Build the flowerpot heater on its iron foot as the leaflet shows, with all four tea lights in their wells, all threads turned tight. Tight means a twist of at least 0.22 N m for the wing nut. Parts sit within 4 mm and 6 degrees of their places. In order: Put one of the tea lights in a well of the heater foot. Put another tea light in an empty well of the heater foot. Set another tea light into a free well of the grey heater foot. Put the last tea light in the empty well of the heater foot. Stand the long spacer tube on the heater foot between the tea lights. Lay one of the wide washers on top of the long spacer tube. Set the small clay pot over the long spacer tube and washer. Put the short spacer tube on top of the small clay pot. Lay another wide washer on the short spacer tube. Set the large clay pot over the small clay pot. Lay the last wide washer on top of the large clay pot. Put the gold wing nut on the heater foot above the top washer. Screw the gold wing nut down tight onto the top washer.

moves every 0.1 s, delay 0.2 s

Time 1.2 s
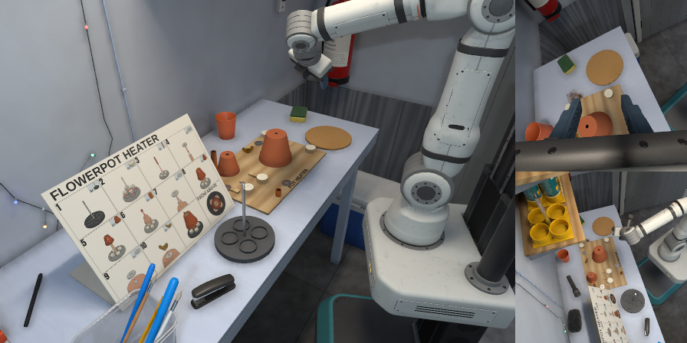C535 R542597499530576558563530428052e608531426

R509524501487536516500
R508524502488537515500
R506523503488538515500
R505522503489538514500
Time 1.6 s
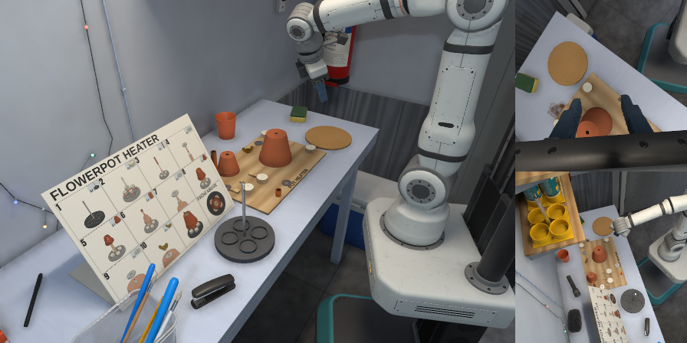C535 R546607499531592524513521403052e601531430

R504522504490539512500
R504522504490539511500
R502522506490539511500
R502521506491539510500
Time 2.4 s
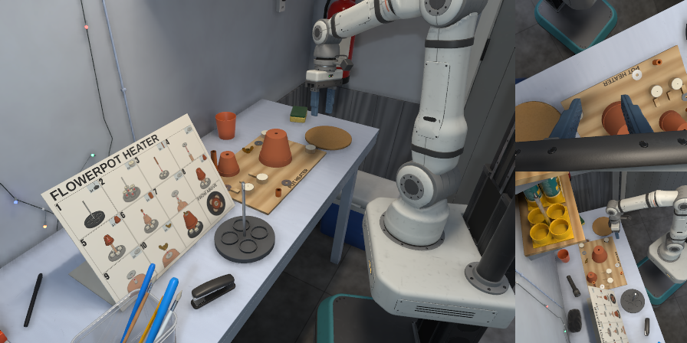C535 R548625503496597477417484447052e595532442

R499520511490540507500
R499520511490540506500
R500520512490540506500
R499521513490540506500
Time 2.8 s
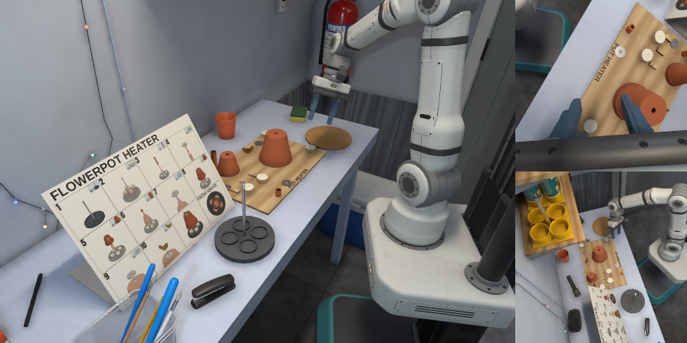C535 R548634508472592472404471503052e595533448

R499521514489540506500
R499521515489540505500
R499521516488540505500
R499521516488540506500
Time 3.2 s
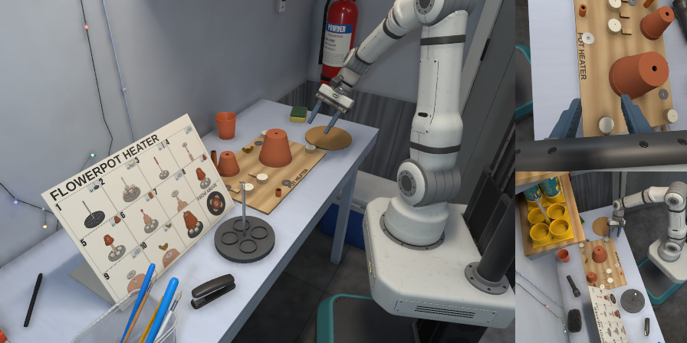C535 R547642513451585481425470559052e596534453

R499521516488540506500
R500522517488540506500
R500522518488539506500
R500520517488536506500
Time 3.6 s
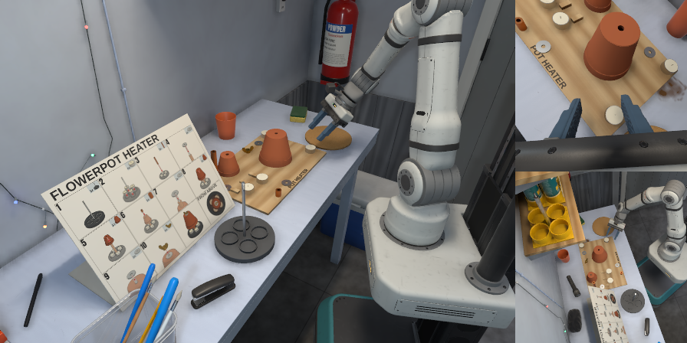C535 R547651520438579498472480594052e597536459

R500517514490532505500
R500514511492525504500
R500510508495518503500
R500506505497510502500
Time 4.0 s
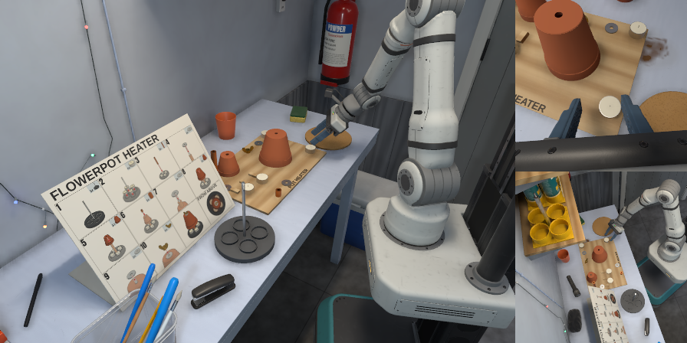C535 R547659526436575517521496598052e596538464

hold
R500500501500501500500
hold
R500499500
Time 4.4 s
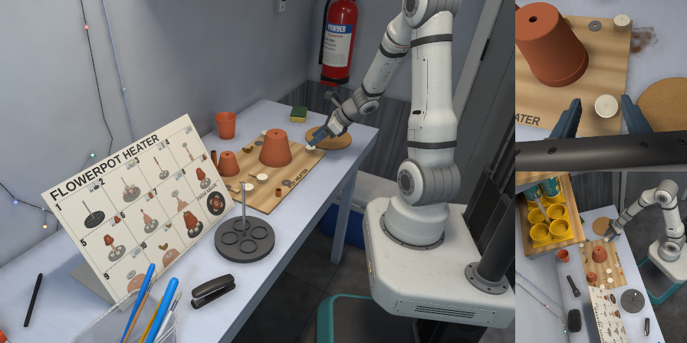C535 R547661528437574522533500594052e595539467

R501502501501499500500
R501506503501498501500
R500511505501497502500
R498515505502497502500
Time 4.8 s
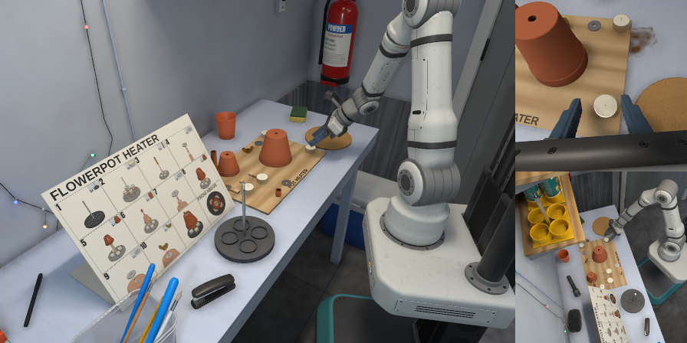C535 R547662528437574522533499595052e595539467

R496515504
R495513503
R495509502500499501500
R497506501501499501481
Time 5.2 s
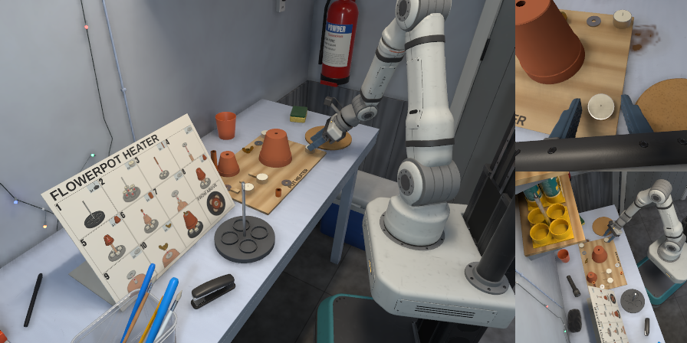C535 R546667530434572522530498596052e594542474

hold
R499500500500500500500
hold
R500500500
